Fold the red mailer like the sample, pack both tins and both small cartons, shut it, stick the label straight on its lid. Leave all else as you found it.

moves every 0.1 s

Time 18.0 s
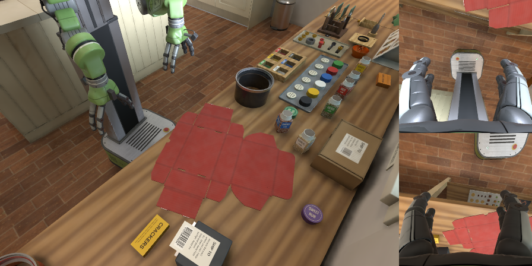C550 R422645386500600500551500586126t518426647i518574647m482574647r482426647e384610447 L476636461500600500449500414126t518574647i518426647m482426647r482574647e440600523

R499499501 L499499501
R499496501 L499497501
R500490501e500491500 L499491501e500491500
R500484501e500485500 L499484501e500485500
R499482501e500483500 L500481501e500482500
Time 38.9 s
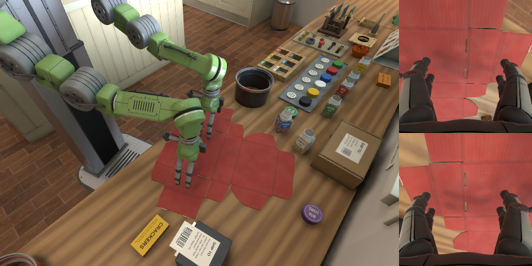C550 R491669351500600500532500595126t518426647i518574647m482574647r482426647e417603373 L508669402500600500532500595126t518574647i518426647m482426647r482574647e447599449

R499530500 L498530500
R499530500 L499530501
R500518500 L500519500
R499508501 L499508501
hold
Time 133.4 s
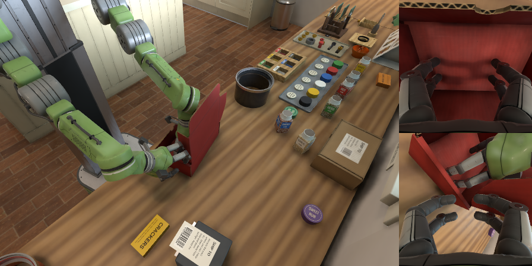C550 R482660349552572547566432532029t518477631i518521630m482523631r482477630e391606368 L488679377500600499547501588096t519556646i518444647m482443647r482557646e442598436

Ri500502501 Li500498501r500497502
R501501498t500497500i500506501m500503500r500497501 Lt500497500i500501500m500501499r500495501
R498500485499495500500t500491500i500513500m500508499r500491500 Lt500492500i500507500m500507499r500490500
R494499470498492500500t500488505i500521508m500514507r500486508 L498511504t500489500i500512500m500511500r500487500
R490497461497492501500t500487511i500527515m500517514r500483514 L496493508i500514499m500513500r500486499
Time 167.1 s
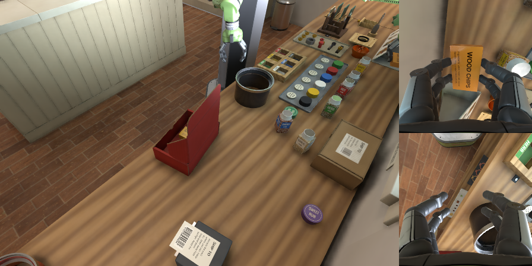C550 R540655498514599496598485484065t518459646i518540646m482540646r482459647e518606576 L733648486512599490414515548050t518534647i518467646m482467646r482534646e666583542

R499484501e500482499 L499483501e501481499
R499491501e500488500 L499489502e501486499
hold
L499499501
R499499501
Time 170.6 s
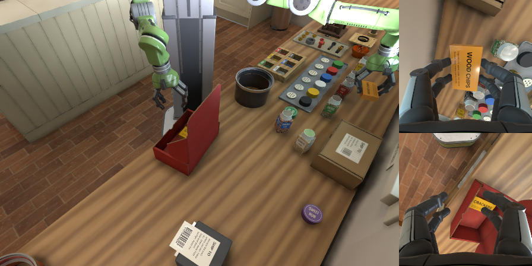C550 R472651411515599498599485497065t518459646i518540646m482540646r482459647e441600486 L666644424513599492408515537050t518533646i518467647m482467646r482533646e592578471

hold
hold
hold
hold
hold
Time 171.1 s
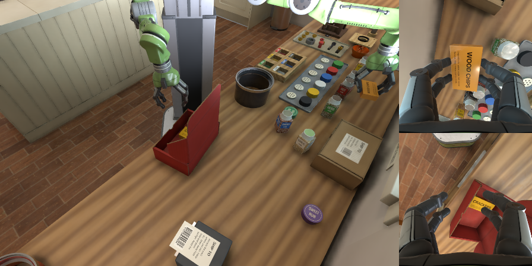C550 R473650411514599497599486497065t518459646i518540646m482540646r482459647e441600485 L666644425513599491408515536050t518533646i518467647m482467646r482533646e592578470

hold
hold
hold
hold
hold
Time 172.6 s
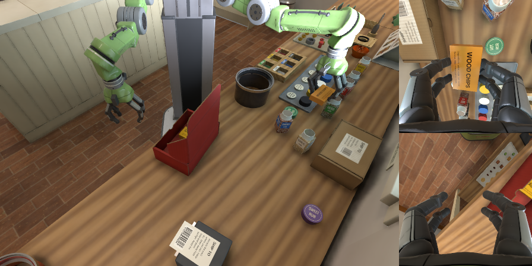C550 R430651390505600500600495501065t518460646i518540646m482540646r482459647e432598467 L615643417509599487434516574050t518533646i518467647m482467646r482533646e557593482

R453499479500499504500 L440499494500516501500
R456498480500499504500 L441498493500515501500
R472499488 L441499493500516501500
L442499493500516501500
L442499494500516501500
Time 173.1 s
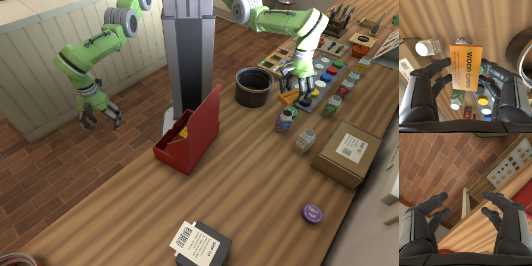C550 R413651382501600501600499503065t518460646i518540646m482540646r482459647e427595458 L584643412505599485457516589050t518533646i518467647m482467646r482533646e544595489

R502499501 L442499494501515501500
L441499494501515501500
L441499493500516501500
L441500493500516501500
L442499495500515501500
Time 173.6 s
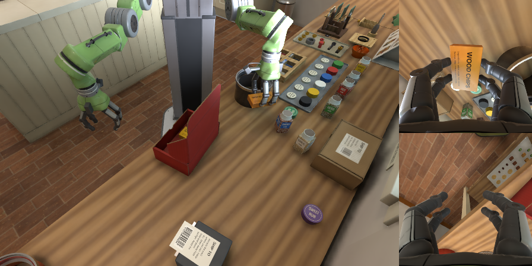C550 R413651382500600500600500503065t518460646i518540646m482540646r482459647e427595458 L555643409501599485483515597050t518533646i518467647m482467646r482533646e537595493

R500499501 L445499507500512501500
L448499520500509501500
L454500534
L459500542
L461500545500501501500
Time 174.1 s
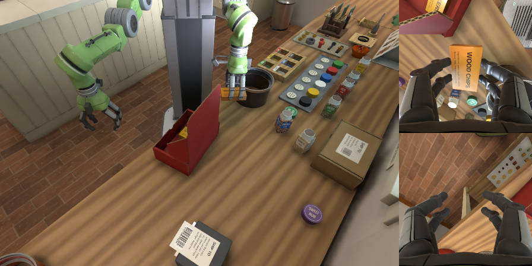C550 R413651382500600500600500503065t518460646i518540646m482540646r482459647e427595458 L529643420499599484496516599050t518533646i518467647m482467646r482533646e534595506

L459501541500502501500
L454504526501507501500
L449507509501511501500
L446509494501511501500
L447509483501509501500
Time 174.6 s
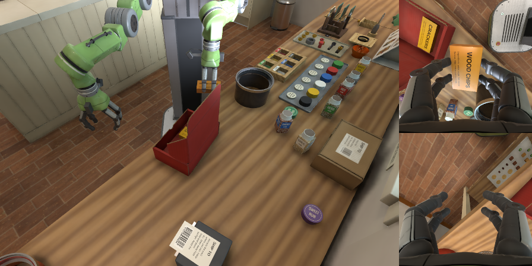C550 R413651383500600500600500503065t518460646i518540646m482540646r482459647e427595458 L505646430497599485508515598050t518533646i518467647m482467646r482533646e535595510

L454508470500510501500
L464506458500512501500
L472505451500514501500
L475504448499515502500
L477504447499514501500
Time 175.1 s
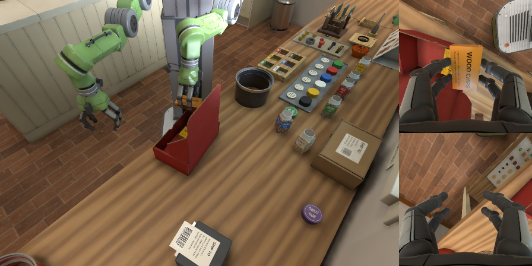C550 R413651382500600500600500503065t518460646i518540646m482540646r482459647e427595458 L486650408494599487529514595050t518533646i518467647m482467646r482533646e524596486

L478504446499512501500
L482507446499510501500
L488511447499509501500
L502519452498509501500
L514528460498508501500
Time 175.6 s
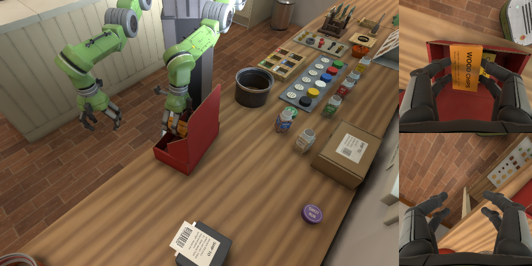C550 R413651382500600500600500503065t518460646i518540646m482540646r482459647e427595458 L479655381491599489546514588050t518533646i518467647m482467646r482533646e514591460

L515542476498505501500
L508548490
L504543499499501500500
L501528501
L501513501
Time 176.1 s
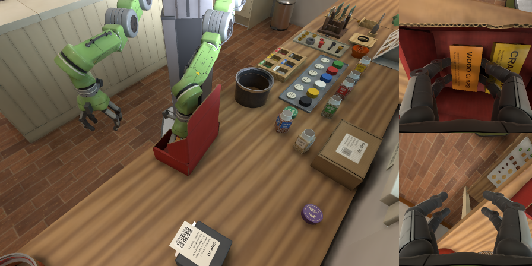C550 R413651382500600500600500503065t518460646i518540646m482540646r482459647e427595458 L482675375490599489550515585050t518533646i518467647m482467647r482533646e514595453

L501505502
L502504502
hold
hold
hold
hold
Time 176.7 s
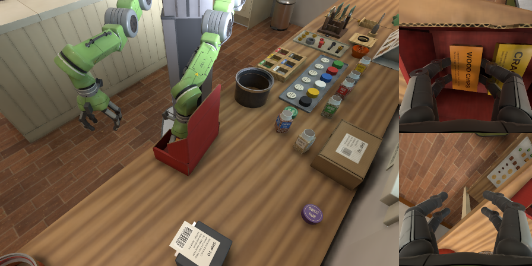C550 R413651383500600500600500503065t518460646i518540646m482540646r482459647e427595458 L482676375491599489550514585050t518533646i518467647m482467647r482533646e514595452

R502499500
hold
hold
hold
L501505501
L501507499
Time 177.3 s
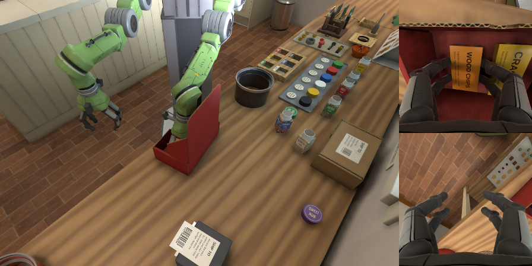C550 R413651382500600500600500503065t518460646i518540646m482540646r482459647e427595458 L482676374491599489550514585050t518533646i518467647m482467647r482533646e514595452

hold
hold
hold
hold
Lt500496499i500507499m500507499r500494499
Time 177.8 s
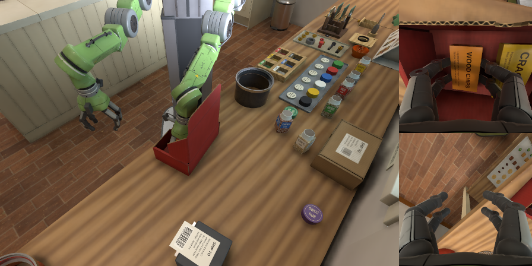C550 R413651382500600500600500503065t518460646i518540646m482540646r482459647e427595458 L482677374490599488550515585050t518533646i518467647m482467647r482533646e514595452

R501499501 Lt500501500i500501500m500501500r500500501
Li500499500m500499500r500501500
Lt500501500i500499500m500499500r500502500
Lt500502500i500498500m500498500r500503500
Lt500503500i500498500m500498500r500504500
Lt500506500i500493500m500494500r500508501
Li500495500m500495500r500509501
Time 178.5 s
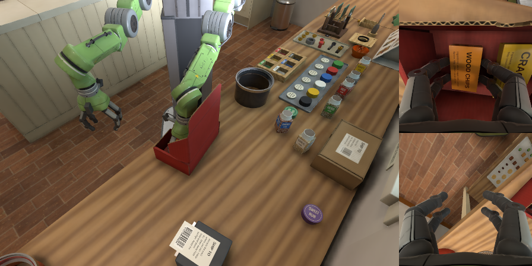C550 R413651382500600500600500503065t518460646i518540646m482540646r482459647e427595458 L482678374490599488550515585059t518537646i518463647m482463647r482535645e514595452

Lt500503501r500510502
Lt500501501r500510502
Lr500510502
Lr500510501
hold
Lr500510501
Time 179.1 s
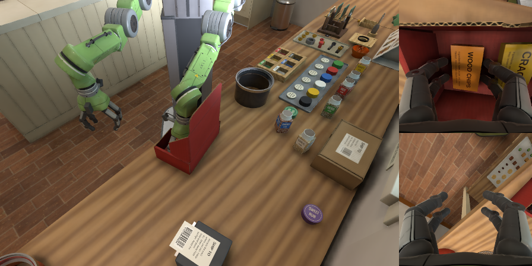C550 R413651382500600500600500503065t518460646i518540646m482540646r482459647e427595458 L482677374490599488550515585066t518541647i518459647m482459647r482539646e514595451

L502491503
L501468504500499501500
L498451509r500502500
L494450522500499501500r500495499
L498462535501497500500r500493499
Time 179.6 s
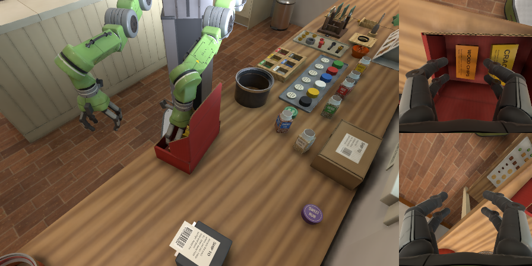C550 R414651382500600500600500503065t518460646i518540646m482540646r482459647e427595458 L481662378489599488549516585066t518541647i518459647m482459647r482547647e515593458

L509475546501493500500
L520485552502491499500
L525488553503490499500
L526489552503490500500e519505545
L526490553503490500500e519508545
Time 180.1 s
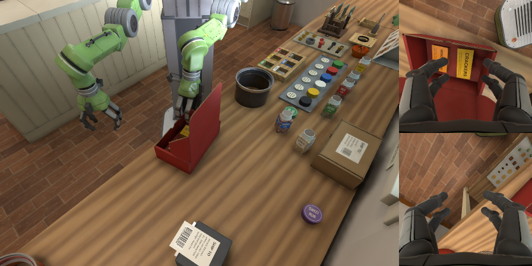C550 R414651382500600500600500503065t518460646i518540646m482540646r482459647e427595458 L489652403491599488536515592066t518541647i518459647m482459647r482541647e524596482

Re500499499 L525490553503490499500e518513544
L525489553503490499500
L528491552503491499500
L534492549503491499500
L541496535503492499500
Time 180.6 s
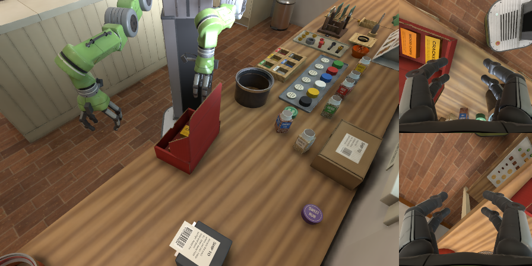C550 R414651382500600500600500503065t518460646i518540646m482540646r482459647e427595458 L503648429494599490521511597066t518541647i518459647m482459647r482541647e534597507

L548498514503494499500
L551500493502495499500
L549500476501495499500
L547500466501495499500
L547500463501495499500
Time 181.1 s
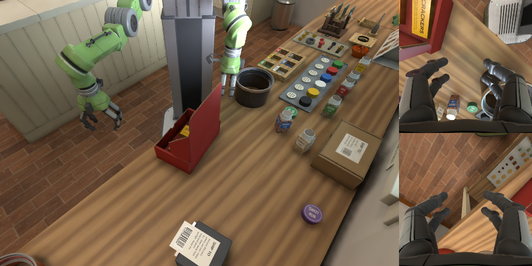C550 R414651382500600500600500503065t518460646i518540646m482540646r482459647e427595458 L525647426495600492512509599066t518541647i518459647m482459647r482541647e534597505

L549500468501494499500
L553499478501493499500
L555499491501492499500
L557499503501492499500
L557500512501491498500
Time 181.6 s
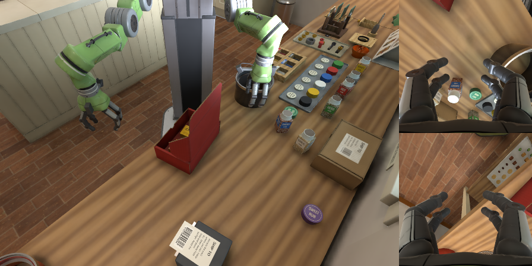C550 R414651382500600500600500503065t518460646i518540646m482540646r482459647e427595458 L554647415496600495499505600066t518541647i518459647m482459647r482541647e537596493

L558500515501491498500
L557501515501490498500
L557500515502490499500
L556505514502491499500
L554514514502491499500
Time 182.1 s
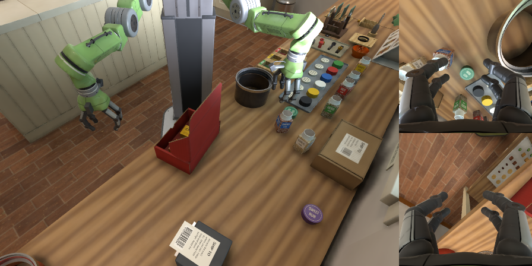C550 R414651382500600500600500503065t518460646i518540646m482540646r482459647e427595458 L583648422497600497483503598066t518541647i518459647m482459647r482541647e545596490

L550526513502490498500
L543534512502490498500
L529543508501491498500
L509550503501493499500
L497543500500496499500
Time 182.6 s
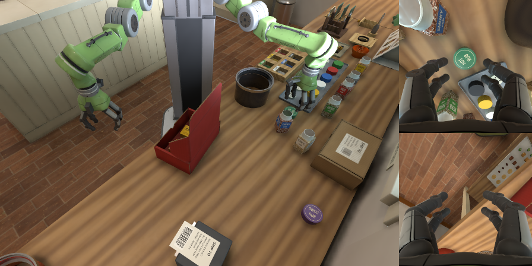C550 R414651382500600500600500503065t518460646i518540646m482540646r482459647e427595458 L601665427498600499468500595066t518541647i518459647m482459647r482541647e552602486

L495522500
hold
hold
hold
Re500495500 L500508500t500495500i500505500m500505500r500495500e501496498
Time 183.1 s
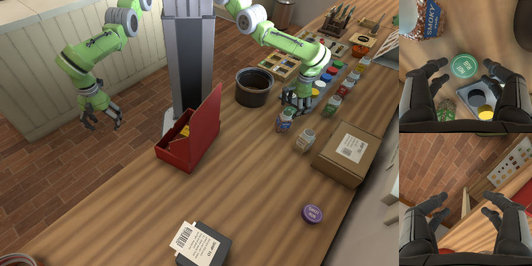C550 R414651382500600500600500503065t518460646i518540646m482540646r482459647e427595458 L600673427499600499466500594066t518541647i518459647m482459647r482541647e551604486

Re500494499 L499515499500499500500e501499497
L499515499t500495500i500505500m500505500r500495500
L499511501t500495500i500505500m500505500r500495500
L500504501t500495500i500505500m500505500r500495500
Lt500495500i500505500m500505500r500495500
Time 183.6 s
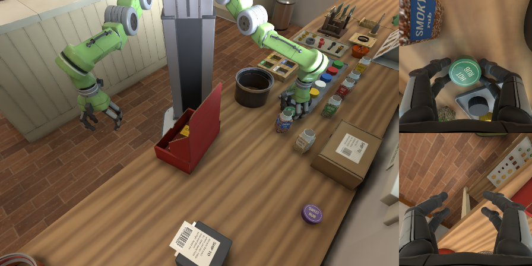C550 R414651382500600500600500503065t518460646i518540646m482540646r482459647e427593458 L599679426499600500465500594051t518533647i518466647m482466647r482535647e551605486

Lt500494500i500505500m500505500r500495500
Lt500494500i500505500m500505500r500495500
Lt500499500i500501500m500505500r500495500
L499496501m500500499r500495500
L499477501t500495499i500506499m500505499r500496499
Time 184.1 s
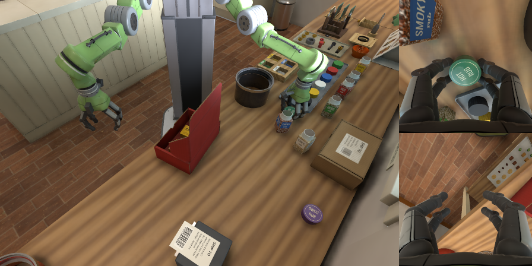C550 R414651382500600500600500503065t518460646i518540646m482540646r482459647e427593458 L599679426499600499465500594046t518530647i518468647m482469647r482530647e551605486

L498456501t500490497i500512497m500511497r500491497
L491446502500503499500t500488497i500516496m500516497r500487497
L481447502500506500500i500516496r500487497
L469455500500507500500
Re500499499 L459464495501508501500e485491507
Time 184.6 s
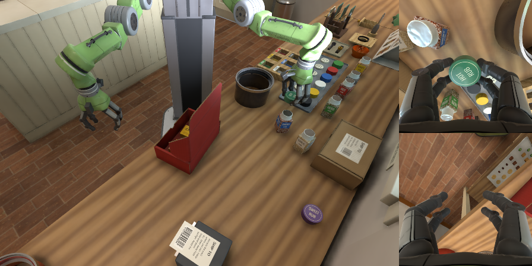C550 R414651382500600500600500503065t518460646i518540646m482540646r482459647e427593458 L592655426500600499472501596043t519528647i518470647m482470647r482528646e547597490

L451475491501509501500
L448483488501509501500
L446489488500510501500
L445494488500510501500
L446505488500510501500
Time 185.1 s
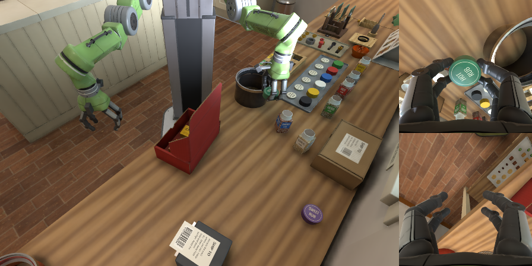C550 R414651382500600500600500503065t518460646i518540646m482540646r482459647e427593458 L566647420500600499488501599043t519528647i518470647m482470647r482528646e539594493

L447514490500510501500
L447517497500510501500
L448514507500509500500
L449509519500507501500
L452503528499506501500
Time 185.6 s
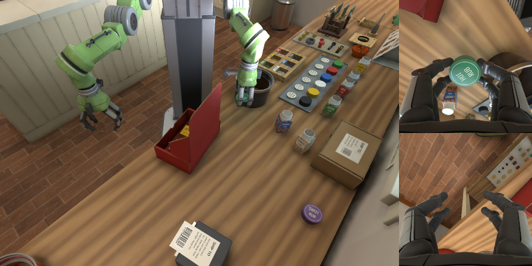C550 R414651382500600500600500503065t518460646i518540646m482540646r482459647e427593458 L539654421500600500504500600043t519528647i518470647m482470647r482528646e534596498

L455499536499506501500
L458499539500505501500
L456499531501505501500
L451500519501506501500
L448500503500507501500
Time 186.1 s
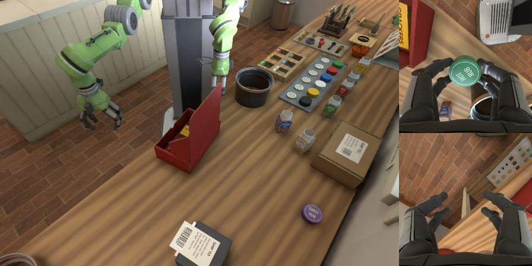C550 R414651383500600500600500503065t518460646i518540646m482540646r482459647e427593458 L518654435500600499513501599042t519528647i518470647m482470647r482528646e535594511

L449500489500507501500
L457499472500507501500
L468498458500507501500
L475498450500508501500
L478498448500508501500
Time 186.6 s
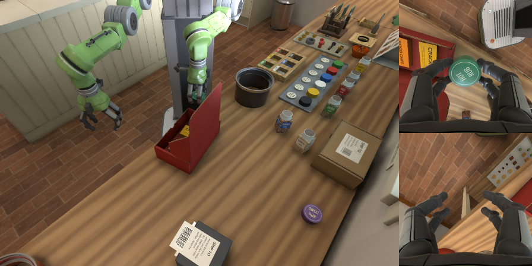C550 R414651382500600500600500503065t518460646i518540646m482540646r482459647e427593458 L495654421500600500527500596042t519528647i518470647m482470647r482528646e527594491

L479498448499508501500
L479498447499508501500
L481500447499508501500
L483502446499509500500
L484506446498510500500
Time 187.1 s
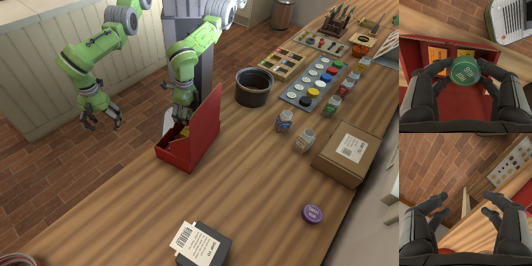C550 R414651382500600500600500503065t518460646i518540646m482540646r482459647e427593458 L485655393500600501541499591042t519528647i518470647m482470647r482528646e515590464

L486510449498510501500
L492525462
L497538476498503501500
L501537490
L502525497
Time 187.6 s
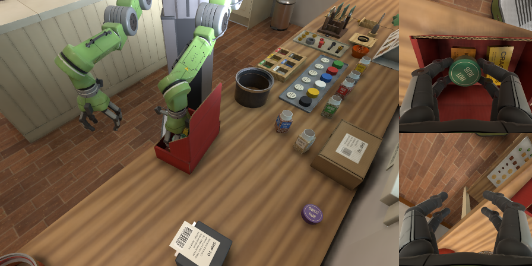C550 R413651382500600500600500503065t518460646i518540646m482540646r482459647e427593459 L480669376500600501550499587042t519528647i518470647m482470647r482528646e509587446

L502512500
L502503501499500500500
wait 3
L501499501
Lt500495499i500507499m500507499r500494499
Lt500500499i500501500m500501500r500499500
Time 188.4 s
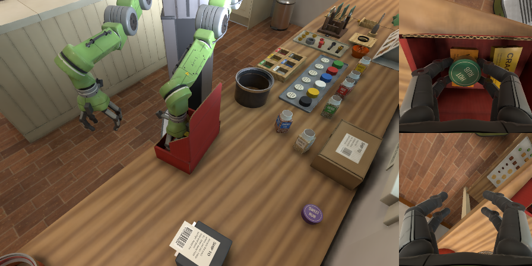C550 R413651382500600500600500503065t518460646i518540646m482540646r482459647e427593458 L480672376500600500550501587043t519528647i518470647m482470647r482528646e509588446

Lt500501500i500499500m500499500r500501500
Lt500501500i500498500m500498500r500501500
Lt500502500i500498500m500498500r500502500
Lt500503500i500497500m500497500r500503500
Lt500509500i500492500m500492500r500509500
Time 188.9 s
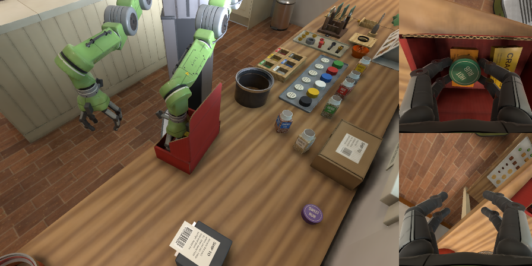C550 R413651382500600500600500503065t518460646i518540646m482540646r482459647e427593458 L480672376500600500550501587048t519531647i518467647m482467647r482531647e509588446

Lt500509500i500491500m500492500r500509500
Li500494500
hold
hold
Lr500501500
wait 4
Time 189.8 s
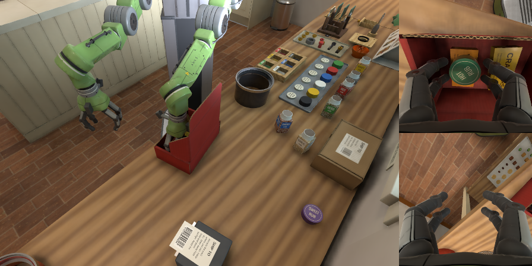C550 R413651382500600500600500503065t518460646i518540646m482540646r482459647e427593458 L480672376500600500550501587065t519540647i518459647m482459647r482540647e509588446

L500487503
L498466506
L500456516
L506464533500501499500
L512478548499502498500
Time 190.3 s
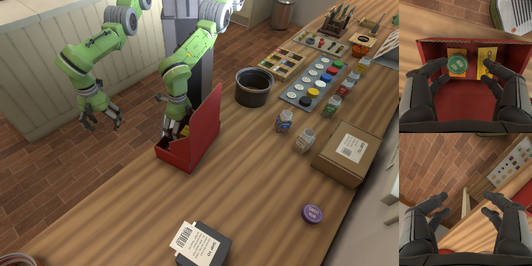C550 R413651382500600500600500503065t518460646i518540646m482540646r482459647e427593458 L481657385500600498550501586065t519540647i518459647m482459647r482540647e511587454

L517486554499502498500
L521491555499502498500
L523493554500503497500
Re500499499 L525494552500503497500e521513548
L529493549500503498500
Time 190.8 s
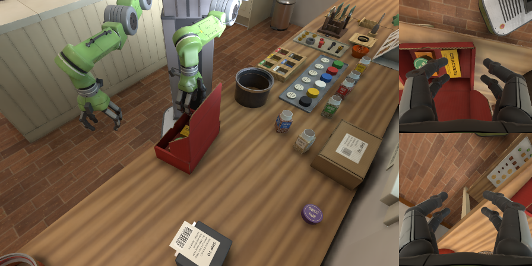C550 R414651382500600500600500503065t518460646i518540646m482540646r482459647e427593458 L492652411504600495555503584065t519540647i518459647m482459647r482540647e522594482

L534493547499502498500
L537492545499502497500
L540491542500503497500
L543488537500503497500
L546487522499502497500
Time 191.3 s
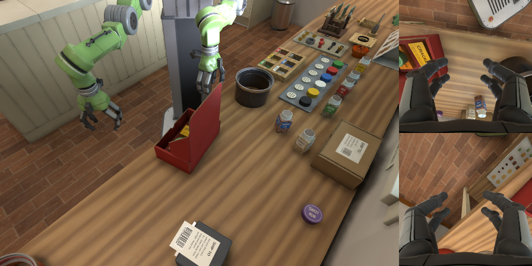C550 R414651382500600500600500503065t518460646i518540646m482540646r482459647e427593458 L512647432507599492559503581065t519540647i518459647m482459647r482540647e534595507

L549489501499502497500
L550493483500502497500
L549497473499502498500
L548500469499502498500
L547500468498502497500
